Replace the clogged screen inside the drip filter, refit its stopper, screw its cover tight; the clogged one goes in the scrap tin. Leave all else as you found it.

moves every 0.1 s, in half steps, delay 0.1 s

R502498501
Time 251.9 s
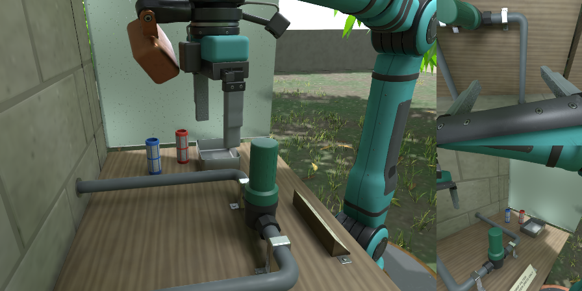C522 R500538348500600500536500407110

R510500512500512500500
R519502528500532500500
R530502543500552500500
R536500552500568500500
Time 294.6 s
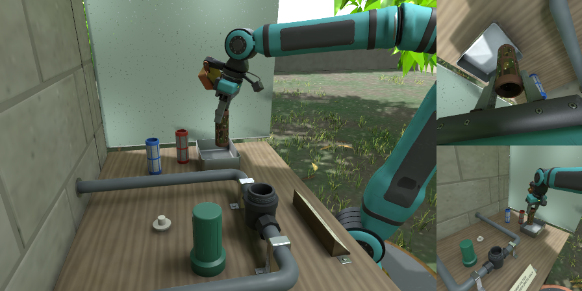C522 R501573468473596508469499405041

R485584569502520501500
R492576544502516501500
R497556520
R502536506500504500500
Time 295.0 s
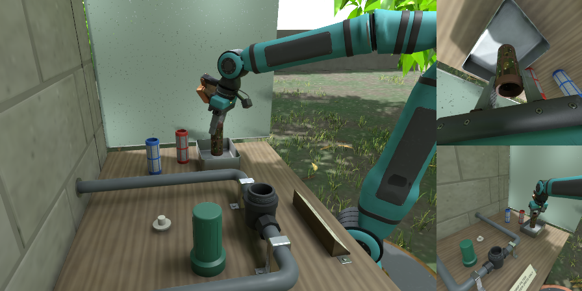C522 R497588482474596512456500410041

R502516499
hold
hold
R502500499
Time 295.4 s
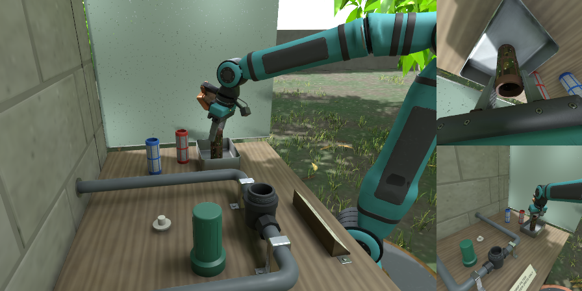C522 R497593483475596513455500411041

hold
R502500499500500500527
hold
hold
hold
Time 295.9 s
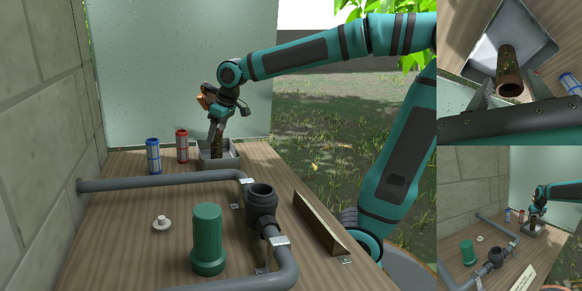C522 R497593483475596513455500411068

R504494499
R510474497
R513452494
R505432490501498502500
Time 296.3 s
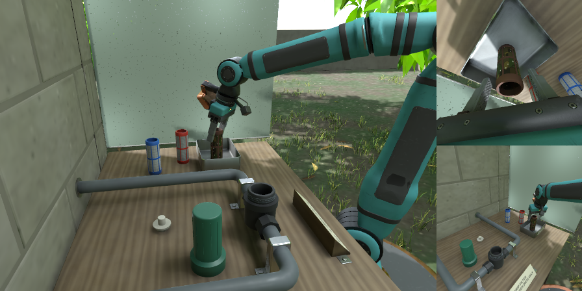C522 R498591483475596513455500411068

R486424488501496502500
R448428486501492504500
R412440485501490504500
R387464486502488506500
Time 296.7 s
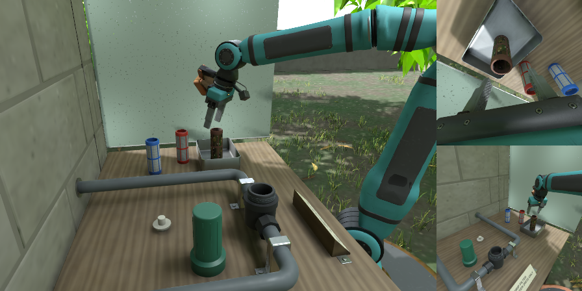C522 R493578480473595513457500409068

R384488491502488506500
R411512497
R444524500501494504500
R477520501
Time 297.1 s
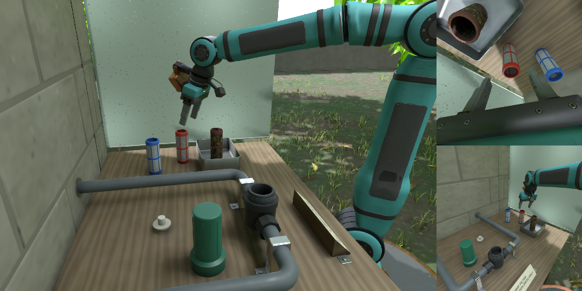C522 R474577479470595512463500407068

R494510500
hold
hold
hold
